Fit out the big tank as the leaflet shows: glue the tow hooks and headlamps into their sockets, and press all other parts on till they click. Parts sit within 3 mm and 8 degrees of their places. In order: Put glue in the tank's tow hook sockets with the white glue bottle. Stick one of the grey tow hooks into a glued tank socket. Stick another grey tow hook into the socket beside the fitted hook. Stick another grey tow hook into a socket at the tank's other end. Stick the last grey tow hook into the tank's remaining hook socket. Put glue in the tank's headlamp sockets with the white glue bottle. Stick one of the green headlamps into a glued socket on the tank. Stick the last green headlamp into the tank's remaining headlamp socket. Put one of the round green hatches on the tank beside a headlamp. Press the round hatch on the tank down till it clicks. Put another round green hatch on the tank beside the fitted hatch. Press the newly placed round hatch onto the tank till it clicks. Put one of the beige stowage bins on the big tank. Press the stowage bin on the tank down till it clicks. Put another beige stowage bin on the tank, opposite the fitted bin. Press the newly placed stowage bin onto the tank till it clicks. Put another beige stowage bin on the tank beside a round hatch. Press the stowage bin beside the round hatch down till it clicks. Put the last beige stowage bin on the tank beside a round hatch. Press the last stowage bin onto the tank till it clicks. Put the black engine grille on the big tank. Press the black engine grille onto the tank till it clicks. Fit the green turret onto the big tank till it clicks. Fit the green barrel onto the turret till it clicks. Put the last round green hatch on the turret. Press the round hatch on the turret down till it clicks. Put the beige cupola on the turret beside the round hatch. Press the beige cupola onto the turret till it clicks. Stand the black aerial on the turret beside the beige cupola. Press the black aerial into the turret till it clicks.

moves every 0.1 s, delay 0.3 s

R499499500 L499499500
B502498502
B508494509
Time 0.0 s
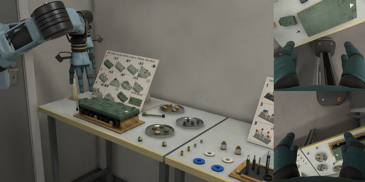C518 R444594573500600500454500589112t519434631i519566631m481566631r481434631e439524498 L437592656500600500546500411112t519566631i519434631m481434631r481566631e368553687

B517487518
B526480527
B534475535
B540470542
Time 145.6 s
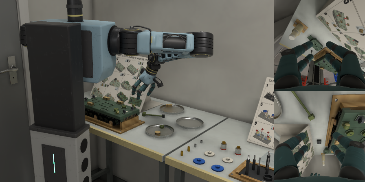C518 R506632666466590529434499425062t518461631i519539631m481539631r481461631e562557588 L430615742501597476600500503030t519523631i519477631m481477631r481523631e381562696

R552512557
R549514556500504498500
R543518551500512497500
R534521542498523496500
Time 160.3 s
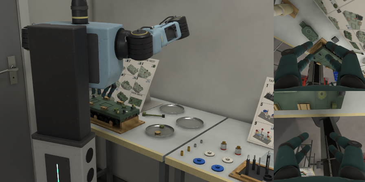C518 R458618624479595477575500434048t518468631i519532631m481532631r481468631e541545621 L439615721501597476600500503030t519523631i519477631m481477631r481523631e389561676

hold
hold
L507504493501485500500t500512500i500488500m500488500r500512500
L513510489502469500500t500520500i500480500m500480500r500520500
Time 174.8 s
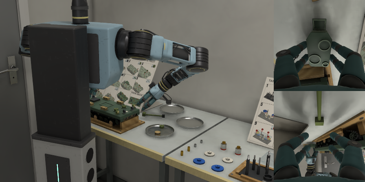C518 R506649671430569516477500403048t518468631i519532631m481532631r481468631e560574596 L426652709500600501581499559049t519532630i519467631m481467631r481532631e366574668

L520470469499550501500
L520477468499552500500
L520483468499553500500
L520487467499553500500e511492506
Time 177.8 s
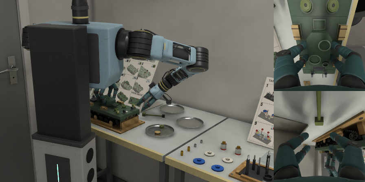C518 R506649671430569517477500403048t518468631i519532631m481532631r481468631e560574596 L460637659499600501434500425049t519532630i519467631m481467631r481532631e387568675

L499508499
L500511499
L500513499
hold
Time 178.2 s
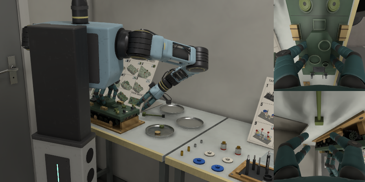C518 R506649671430569517477500403048t518468631i519532631m481532631r481468631e560574596 L460639659499600501434500425049t519532630i519467631m481467631r481532631e387569674

L500509499
L500503499t500474492r500460484
L499500499
hold
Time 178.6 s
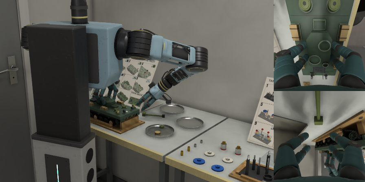C518 R505649671430570517477500403048t518468631i519532631m481532631r481468631e559574597 L459639659500600501434501425049t519532630i519467631m481467631r481532631e387569674

hold
hold
hold
hold
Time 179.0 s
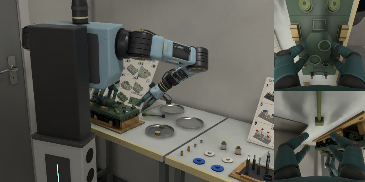C518 R506649671430569517477500403048t518468631i519532631m481532631r481468631e560574596 L459639659499600501434500425049t519532630i519467631m481467631r481532631e387569674

R499510499t500510500i500490500m500495500r500510500
R499519499
R499522499t500506500i500495500m500495500r500505500
R499517499t500503500i500496500m500495500r500504500
Rm500495500
Rt500504499i500496499m500497499r500504499
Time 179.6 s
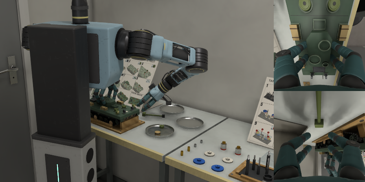C518 R506652671430569516477500403035t518475632i519526631m481529631r481474631e559576597 L459639659499600501434500425049t519532630i519467631m481467631r481532631e387569674

R500500499t500501500i500499500m500497500r500501500
R500500499
hold
Rt500506500i500495500m500495500r500505500 Lt500480495i500532490m500532490r500468490
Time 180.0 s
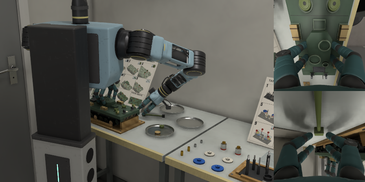C518 R505656671430569516477500403027t518479631i519522631m481524631r481478631e557578598 L459639659499600501434500425049t519532630i519467631m481467631r481532631e387569674

R499502499m500495500 L500501499t500493499i500512498m500512498r500489498
R499505500t500506500i500495500m500495500r500505500 L500502499t500501500i500499500m500499500r500501500
R499504500500501500500t500502500i500495500m500495500r500505500 L500501499t500503500i500497500m500497500r500503500
Rt500506498i500492498m500493498r500507498 Lt500504500i500495500m500495500r500504500
Rt500517492i500476488m500478489r500523489 Lt500509500i500491500m500491500r500509500
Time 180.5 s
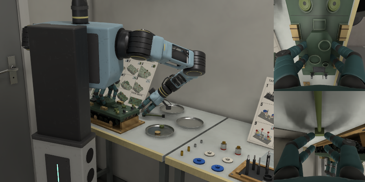C518 R505657671430569517477500403020t518483631i519519631m481519631r481482631e557578598 L460639659499600501434500425051t519533630i519466631m481466631r481533631e387569674

Rt500525486i500464478m500467479r500533479 L498498500t500508501i500493500m500493500
Rt500523488i500466480m500475484r500525484 L493488503500497500500t500505501i500496500
R499500499t500520490i500468482m500482489r500518489 L485478509500494500500m500499500r500502500
Ri500469483m500483490r500517490 L468478521500486500500
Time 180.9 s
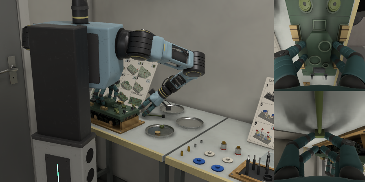C518 R506658671430569517476500403016t518485631i519517631m481506627r481494627e557579598 L460639659499600501434500425064t519540630i519460631m481460631r481539631e387569674

R499497499t501519491 L451485534500479500500
R499482499 L439492542500474500500
R495465498501501500500 L434495545500472500500
R482451489501506500500 L434497545500471501500
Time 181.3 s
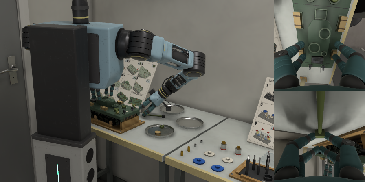C518 R506658671430569517476500403015t518486630i519517631m481505626r481495626e557579598 L453633664499600501442500418069t519543631i519457631m481457631r481543631e381566674

R466447479500512500500 L435498544500472501500e452488475
R454454470500517500500 L440499540500474501500
R448464468500519500500e510458494 L446500536500477501500
R449475469500519501500e502460507 L458501529501482501500
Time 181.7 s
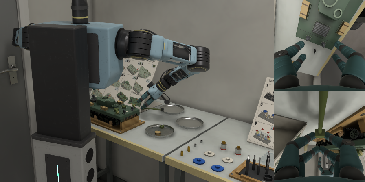C518 R502646670431570521472501404015t519486630i519517631m481505626r481495626e561573595 L431631680499600500473500404069t519543631i519457631m481457631r481543631e359563668

R455483473499515502500e498473511 L470503521501487501500
R460489475499512503500e499505501 L481503514501492501500
R465493477499511502500e500532491 L486503509500494501500
R469498480500512501500e498542490 L491501506500496500500
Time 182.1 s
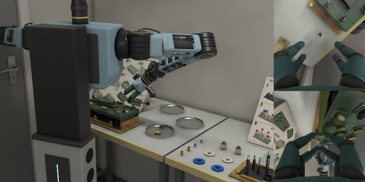C518 R486634660439571536451502413015t519486630i519517631m481505626r481495626e565559591 L413631692499600500499500400069t519543631i519457631m481457631r481543631e347560660

R474504484501512500500e495540494
R480507489501509501500 L498500501501499500500
R489506494501505501500
L500500499
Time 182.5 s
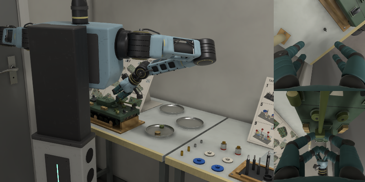C518 R473632652443570543439500420015t519486630i519517631m481505626r481495626e565565590 L408632695499600499506500400069t519543631i519457631m481457631r481543631e344560658

hold
hold
hold
R499501501498499498500
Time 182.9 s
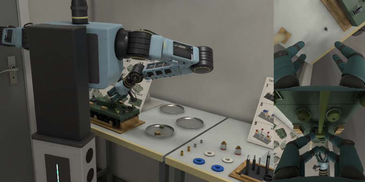C518 R469634650445569547435500424015t519486630i519517631m481505626r481495626e563573589 L407633696499600500507500400069t519543631i519457631m481457631r481543631e344560657

R498502503497498496500t499518492i501469483
R498502503497498496500i501469483
R499502501i501469482
R500503499i501469482
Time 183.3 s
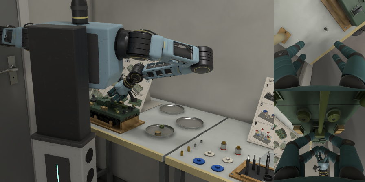C518 R469634651446570546435500424015t519486630i519517631m481505626r481495626e563573590 L407633696499600500507500400069t519543631i519457631m481457631r481543631e344560657

R500504498i501469482
R500506498i501469482
R500508499i501469483
R499510500t500519491i501468482
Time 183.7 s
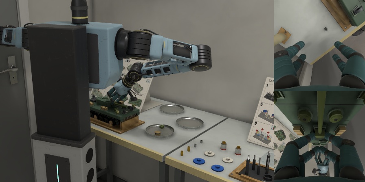C518 R469635651447573544436500423015t518485630i519517631m481505626r481495626e562572593 L407633696499600500507500400069t519543631i519457631m481457631r481543631e344560657

R500512500t500520491i501468482m500482489r500518489
R500512500t501521490m500481489
R500511500t501524488i500466480m500479486r500521486
R500506500t501525488i500464479m500477485r500523485
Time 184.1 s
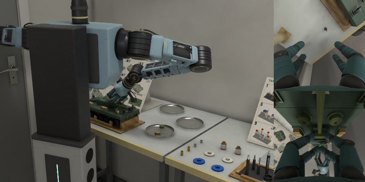C518 R469636651447573544436500423015t518485630i519516630m481505626r481495626e562573592 L407632695499600500507500400069t519543631i519457631m481457631r481543631e344560657

R499500499t501525487i500463477m500476484r500524484
R499499499r500524483e500496503
Re500496503
hold
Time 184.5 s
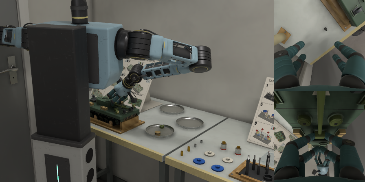C518 R469637651447573544436500423015t518486630i519517630m481505626r481495626e562573593 L407633696499600500507500400069t519543631i519457631m481457631r481543631e344560658

hold
hold
Rt500519491i500470484m500481488r500518488
R499501499t500507498i500489497m500493497r500507497
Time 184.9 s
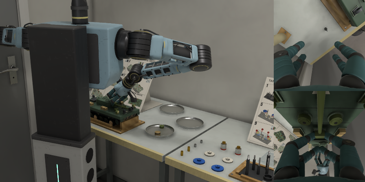C518 R469636651447573544436500423015t519485630i519517630m481505626r481495626e562572593 L407633696499600500507500400069t519543631i519457631m481457631r481543631e344560657

Rt500499500i500501500m500501500r500499500
R500498500t500497500i500503500m500503500r500497500
R505486501499501499500t500495500i500505500m500505500r500495500
R513474502499504498500t500484501i500516500m500519503r500480503
R534473504497512496500t500486501i500517500m500521504r500479504
R554481505494520495500i500510500m500518503r500482503
R569494504491526494500i500502500m500511501r500489501e514483465
R574504500490530493500m500506501e511486466
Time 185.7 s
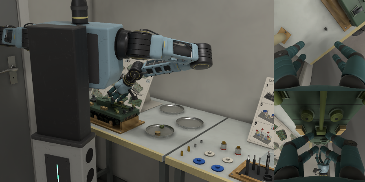C518 R471632652449574544435500424030t519478630i519524631m481512628r481488628e563569592 L407633696499600500507500400069t519543631i519457631m481457631r481543631e344560657

R573513493489532493500
R570519486487534493500
R564524477486535494500
R558529469485535496500
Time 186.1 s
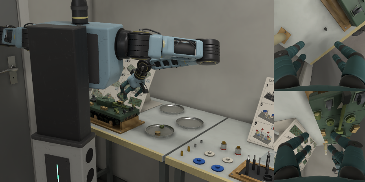C518 R492629654467581549417499445049t519468631i519533631m481530631r481470631e568563581 L407633696499600500507500400069t519543631i519457631m481457631r481543631e344560657

R549533462486534497500r500499501
R540535459487531498500
R528533465490524499500
R517528475493516500500
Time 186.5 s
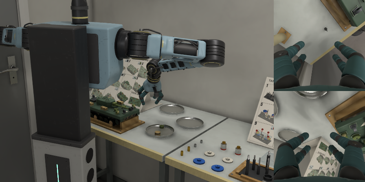C518 R516637647491590544402499483048t519468631i519533631m481532631r481469630e570563570 L407633696499600500507500400069t519543631i519457631m481457631r481543631e344560657

R508517486496508500500e500501500
R503508493
hold
hold
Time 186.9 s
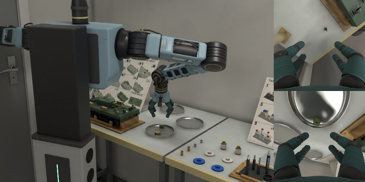C518 R527648635504594533401500514048t519468631i519533631m481532631r481468631e569564564 L408633696499600500507500400069t519543631i519457631m481457631r481543631e344560657

hold
R500510500t500506500i500494500m500494500r500506500
R500520500t500512500i500488500m500488500r500512500
R500525500t500512500i500488500m500488500r500513500
R499522499t500511500i500488500m500488500r500512500
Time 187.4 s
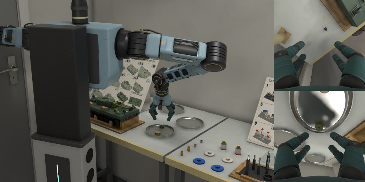C518 R528650633505595531401500516048t519468631i519533631m481532631r481468631e570564564 L407633696499600500507500400069t519543631i519457631m481457631r481543631e344560657

R499513499t500502500i500496499m500495499r500505499
Rt500505498i500491497m500491497r500509497
R500501498t500501499i500498499m500498499r500503499
Rt500504499i500495499m500495499r500506499
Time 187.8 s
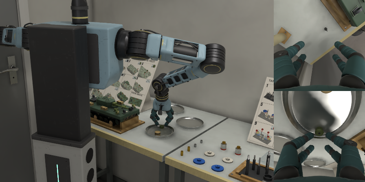C518 R528658634505595530401500516024t519481631i519521631m481520631r481480632e569567567 L408633696499600500507500400069t519543631i519457631m481457631r481543631e344560657

Rt500503500i500496500m500498500r500502500
hold
Rm500499500r500501500
R500498500t500504499i500494498m500498499r500502499
